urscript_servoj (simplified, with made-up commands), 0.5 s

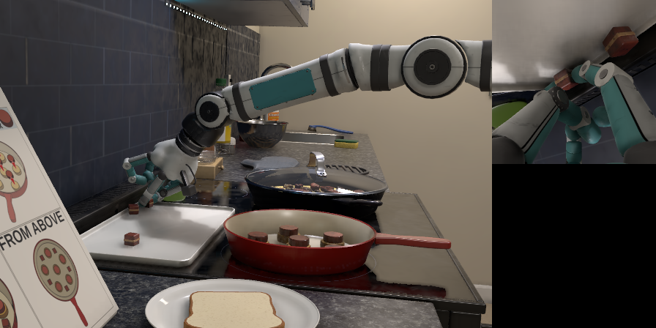R joints 12 82 26 -3 32 5, 952 -198 25, 62 -16 -77, 74 -20 64, 39, tips 0 28 100, 12 -6 146, 16 22 108, -16 22 108, -18 -5 148. Torso joints 751. Base. Camera 562 963 282, 15 -98 -15, -99 -16 4
servoj([0.2113, 1.4373, 0.4567, -0.0566, 0.5505, 0.0875])
rq_move(192)
set_thumb([0.000, 0.028, 0.100])
set_index([0.012, -0.006, 0.146])
set_middle([0.016, 0.022, 0.108])
set_ring([-0.016, 0.022, 0.108])
set_little([-0.018, -0.005, 0.148])
set_torso([0.751])
set_base([0.000, 0.000, 0.0000])

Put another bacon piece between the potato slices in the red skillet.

servoj([0.1990, 1.1473, 0.7961, -0.0461, 0.5646, 0.0673])
set_index([0.005, -0.006, 0.143])
set_little([-0.011, -0.006, 0.145])
